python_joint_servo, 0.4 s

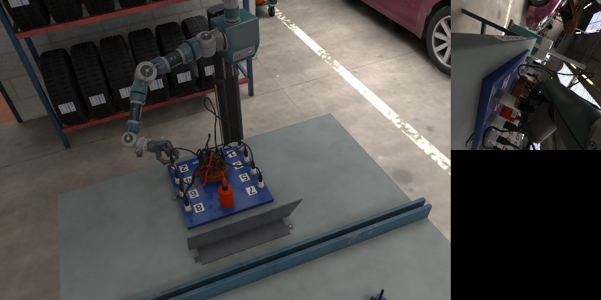R joints 72 86 -118 55 21 79 -25, 447 -568 68, 95 12 -30, -12 99 0, 3, tips 17 33 106, 19 58 108, 6 45 62, -10 43 56, -22 42 51. Torso joints 729. Base. Camera 1709 -874 1283, -67 30 -68, 48 87 -9
arm.servo_j([1.260, 1.507, -2.065, 0.955, 0.361, 1.382, -0.439])
arm.gripper.move(0.003)
arm.move_thumb(0.017, 0.033, 0.106)
arm.move_index(0.019, 0.058, 0.108)
arm.move_middle(0.006, 0.045, 0.062)
arm.move_ring(-0.010, 0.043, 0.056)
arm.move_little(-0.022, 0.042, 0.051)
torso.move(0.729)
base.move(0.000, 0.000, 0.000)

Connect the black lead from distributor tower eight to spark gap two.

arm.servo_j([1.191, 1.443, -2.089, 0.852, 0.443, 1.445, -0.474])
arm.gripper.move(0.000)
arm.move_thumb(0.019, 0.048, 0.097)
arm.move_index(0.022, 0.040, 0.096)
arm.move_middle(0.006, 0.046, 0.063)
arm.move_ring(-0.010, 0.043, 0.055)
arm.move_little(-0.021, 0.042, 0.051)
